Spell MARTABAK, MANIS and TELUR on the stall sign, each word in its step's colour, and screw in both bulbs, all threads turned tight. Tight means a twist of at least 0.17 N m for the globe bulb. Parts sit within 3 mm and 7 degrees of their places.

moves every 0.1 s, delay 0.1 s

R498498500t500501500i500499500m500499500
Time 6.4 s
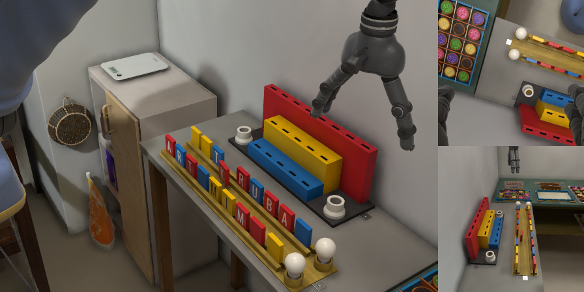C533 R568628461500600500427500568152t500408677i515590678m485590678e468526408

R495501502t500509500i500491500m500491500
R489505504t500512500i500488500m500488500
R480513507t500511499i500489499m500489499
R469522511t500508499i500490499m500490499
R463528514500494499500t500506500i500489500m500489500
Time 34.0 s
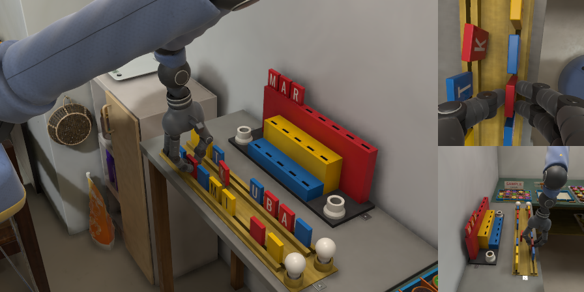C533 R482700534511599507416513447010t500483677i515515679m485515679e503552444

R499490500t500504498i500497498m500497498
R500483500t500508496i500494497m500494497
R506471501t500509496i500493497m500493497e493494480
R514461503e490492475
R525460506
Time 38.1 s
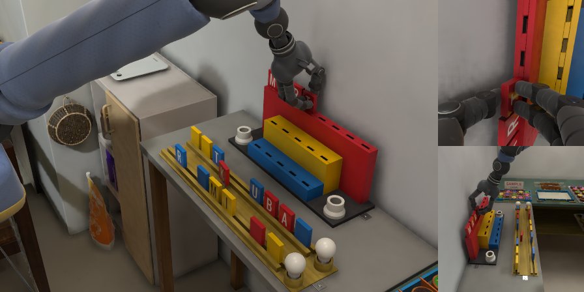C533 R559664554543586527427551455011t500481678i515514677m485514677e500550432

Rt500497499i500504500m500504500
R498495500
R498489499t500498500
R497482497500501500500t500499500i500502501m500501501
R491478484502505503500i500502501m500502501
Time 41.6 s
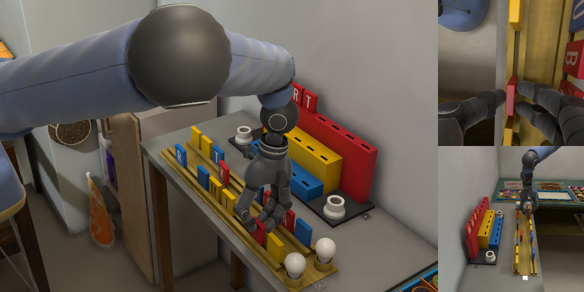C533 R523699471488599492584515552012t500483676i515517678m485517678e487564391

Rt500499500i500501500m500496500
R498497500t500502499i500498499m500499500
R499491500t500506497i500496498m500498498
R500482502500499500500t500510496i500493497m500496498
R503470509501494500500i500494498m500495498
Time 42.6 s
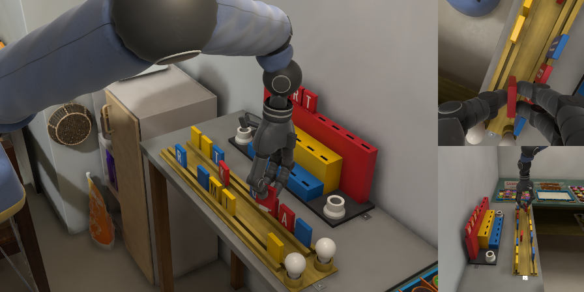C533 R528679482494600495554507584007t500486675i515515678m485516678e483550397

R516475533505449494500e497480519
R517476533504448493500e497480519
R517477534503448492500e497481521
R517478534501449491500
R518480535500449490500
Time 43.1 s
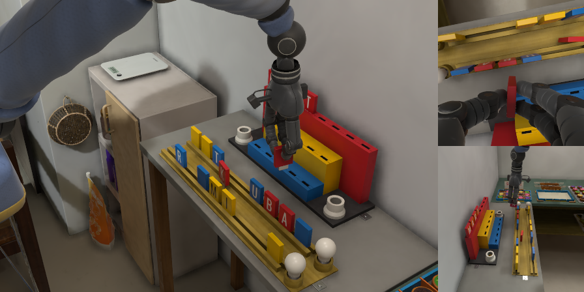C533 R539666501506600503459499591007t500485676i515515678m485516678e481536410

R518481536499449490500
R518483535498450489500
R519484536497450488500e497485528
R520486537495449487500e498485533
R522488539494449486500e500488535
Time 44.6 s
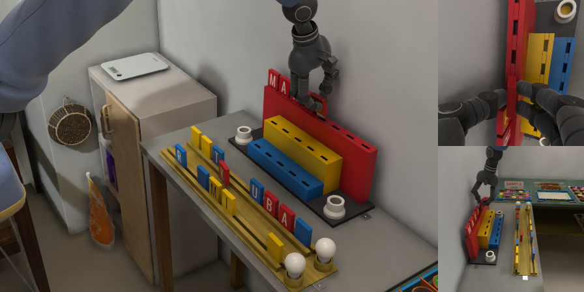C533 R563658542528595517420532450007t500485676i515515678m485516678e486529441

hold
R499498499
hold
hold
hold
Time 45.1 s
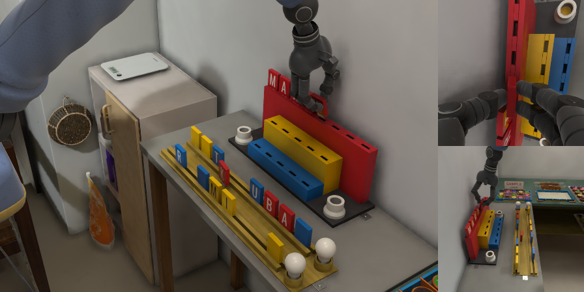C533 R563658542527595517420532450007t500485676i515515678m485516678e487529440

R500504501e508510500
R501509502500501500500e513516497
R501508501502501497500e512518491
R502502502504501494500e509517483
R501500502506500491500
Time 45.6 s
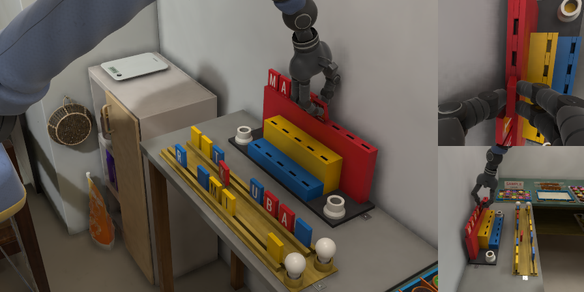C533 R565662542530593519420536451007t500485676i515515678m485515677e490534438

R502502502506500490500
R502502503505500491500
R502503503504500493500
R502502502503500496500
Rt500510496i500496499m500497499
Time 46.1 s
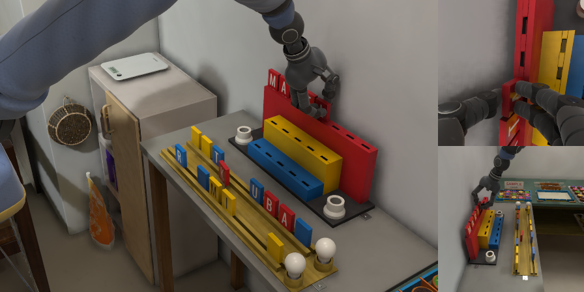C533 R566663543543586526426550455010t500482678i515514677m485514676e491539431

hold
hold
R500499501t500505498i500498500m500498500
R500498501t500499500i500499500m500499500
Rt500498500i500501500m500501500
R500497500t500498499i500503500m500503500
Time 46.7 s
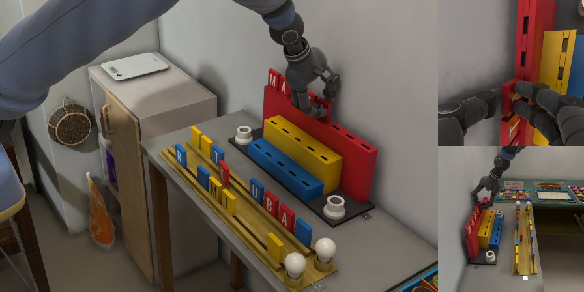C533 R566663544543586527426551456012t500480678i515514677m485515676e491539430

R499496500t500498499i500504500m500504500
R498495500t500498499i500504500m500504500
R498489500t500498500
R497483498m500500501
R490479488t500498500
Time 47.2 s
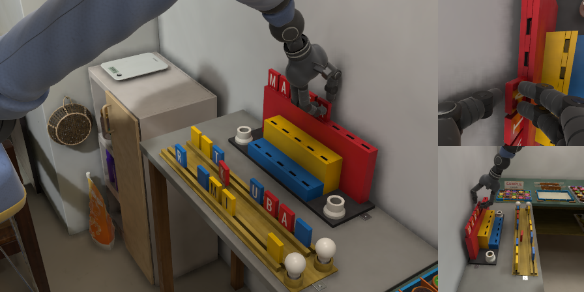C533 R567660543544586527426551456020t500477677i515519677m485520676e491538429

R482480477t500499500i500501501m500500501
R476490467499500501500m500501501
R472505462498500502500t500501500i500501501m500502501
R472515462496500507500i500501500
R473519463492500512500i500501500
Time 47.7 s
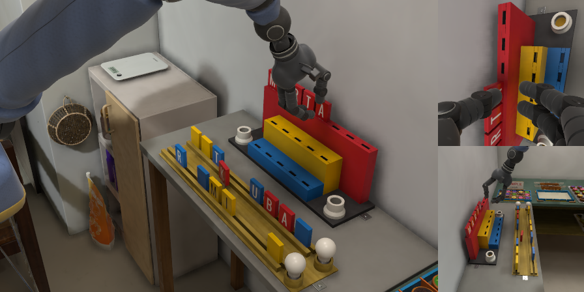C533 R555657528542587526425549455022t500476677i515521678m485520678e483538413

R474522464490499513500
R474524465490499514500
R475526465491500514500
R477528465491500513500
R478532467493500510500
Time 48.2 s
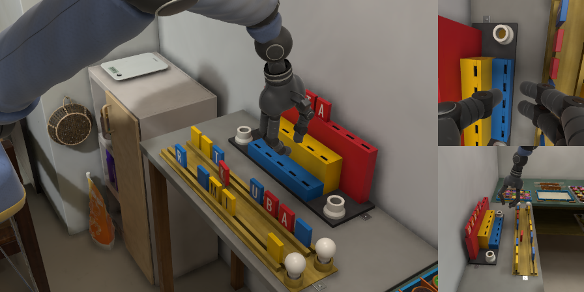C533 R541671507519598512417522448022t500477677i515521678m485521678e482541407

R479533471496500505500
R482533476
R486529483
R491522491
R496513497
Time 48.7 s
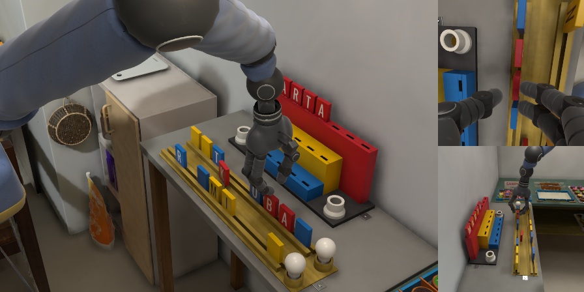C533 R532689494512599507416514448022t500477677i515521678m485521678e484549400

R498505499
R499500500
hold
hold
R499507500
R499515500t500506499i500497500m500496500
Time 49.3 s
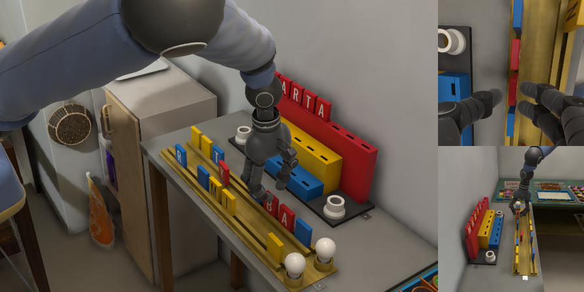C533 R532692494512599507416514447022t500477677i515521678m485521678e485551400

R499517500500500501500i500496500m500495500
R499513500t500506500i500496501m500495500
R498507500t500505500i500496500m500495500e505507500
Rt500505500i500495500m500495500e502503499
Rt500501500i500494500m500499500
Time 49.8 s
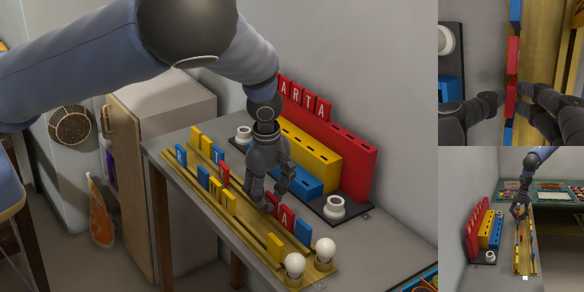C533 R532699494511599507416513447010t500484677i515517678m485515678e489555401

R499496501t500503499i500498499m500498499
R499490501t500506497i500497498m500495498
R500481501t500510496i500495497m500492497
R503468504m500493497
R508456509i500493498m500492497
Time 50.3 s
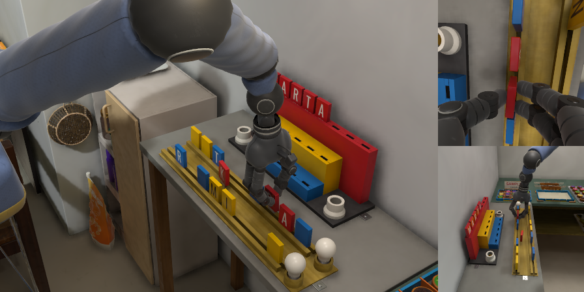C533 R532694494511599507416513447007t500485676i515516678m485515678e487553401

R514453516501500499500
R519455523501500498500
R524459526502500495500e496482516
R526462528504500493500e497487512
R527466529506500492500e500493509
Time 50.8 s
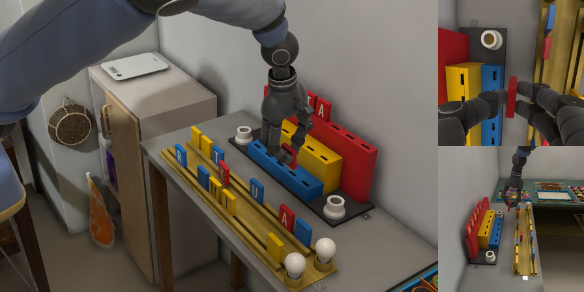C533 R543670506516598510417519448007t500485676i515516678m485514678e482541407

R529469531506500491500e503495512
R532474532504500493500e507496521
R534479534503500496500
R533489531
R529498526
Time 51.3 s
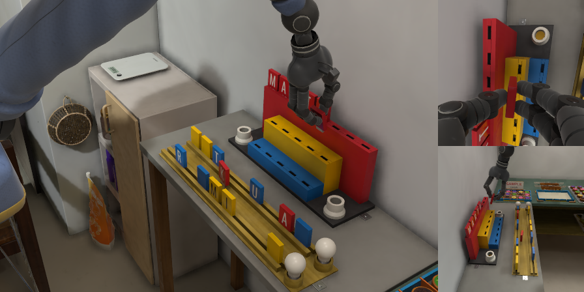C533 R562656524526595517419531450007t500485676i515516678m485514678e484535419

R520503517
R510505508
R503502502
hold
hold
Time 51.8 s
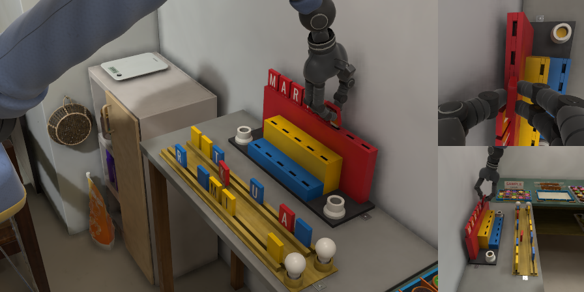C533 R570658530527595517420532450007t500485676i515516678m485514678e489536429

R498499500500500499500
hold
hold
R500500500500498500500
R501502501500497499500
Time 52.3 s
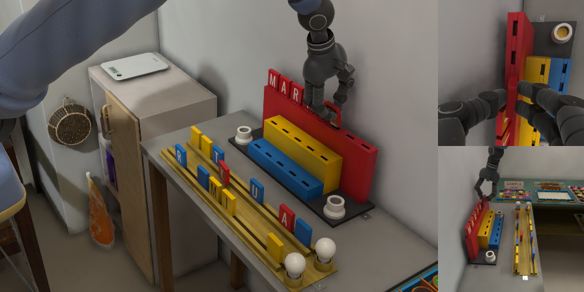C533 R570659531527595517420532449007t500485676i515516678m485514678e489536429

R501504501
R501505501
R501504501501500497500
R501502502503500494500
R501501502506500492500
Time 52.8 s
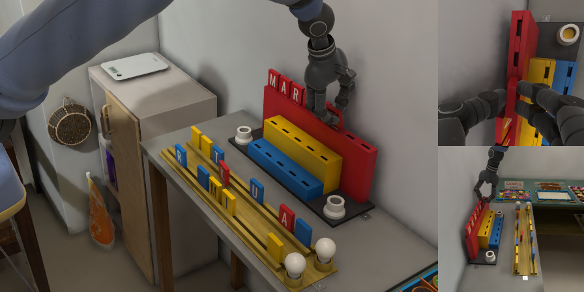C533 R572662531530593519422536448007t500485676i515516678m485514678e490538429

R503502502507500490500
R502503502506500491500
R502503502504500493500
R501501503i500495498m500494498
R500499502501500498500
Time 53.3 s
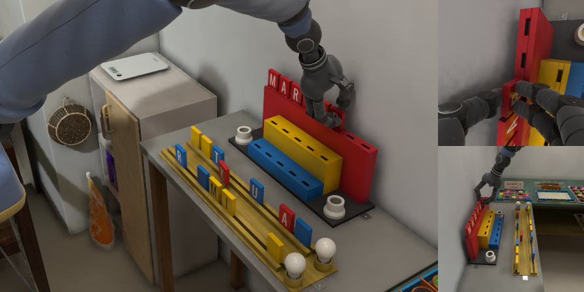C533 R573663532542587527428550452009t500482678i515514677m485514677e490543420

R501499502
hold
Rt500509496i500496499m500496499
Rt500503499i500499500m500498500
R500498501t500499500i500501500m500501500
R500497501t500498500i500502500m500502500
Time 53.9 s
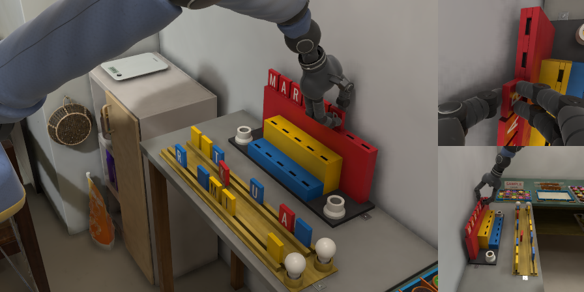C533 R573663532542586527428550452010t500482678i515515677m485514677e491543420

Rt500497499i500503500m500503500
R499496500t500497499i500504500m500504500
R498494500t500496499i500506501m500506501
R498489500t500498499m500506501
R497484498i500501501m500502501
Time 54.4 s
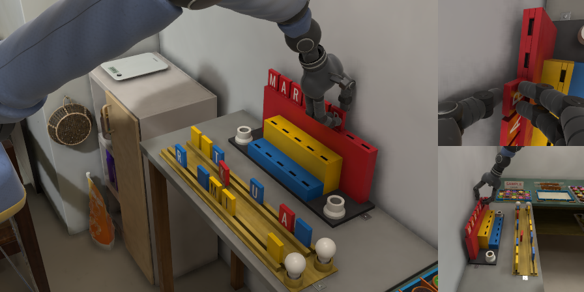C533 R574662532543586528429551452020t500477677i515520677m485519677e490543419

R490479488t500500499
R482479476
R476490466499500501500t500501500
R473505461498500502500
R473515461496501507500
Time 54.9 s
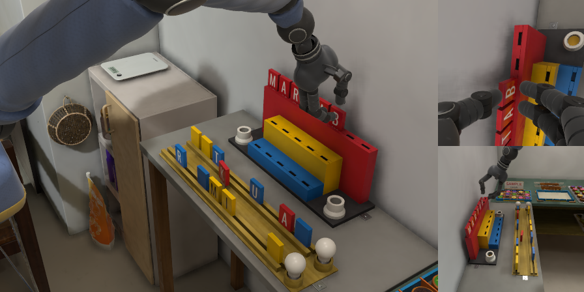C533 R567654523543586528429551452022t500476676i515521678m485521678e483542407

R474519462493501512500
R475522463491501514500
R475524464490501514500
R476526464490502514500
R477528465491502514500
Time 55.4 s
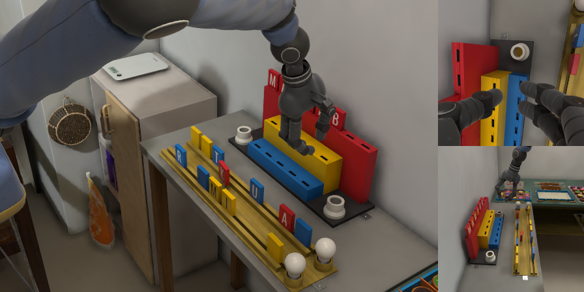C533 R553666502526595517420531448022t500477677i515521678m485521678e479544398

R478532466494501510500
R479534468497500505500e502515487
R482533475498500502500
R486529483
R492522491
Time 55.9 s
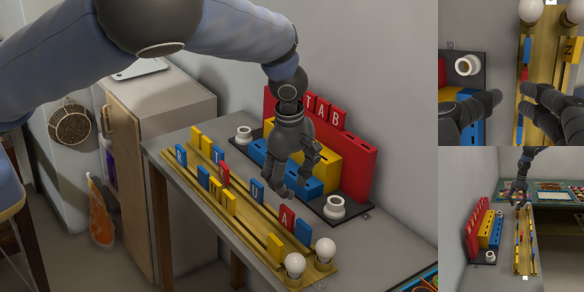C533 R542684484512599508416514448022t500477677i515521678m485521678e480549393

R497513497
R498505499
R498500500
hold
hold
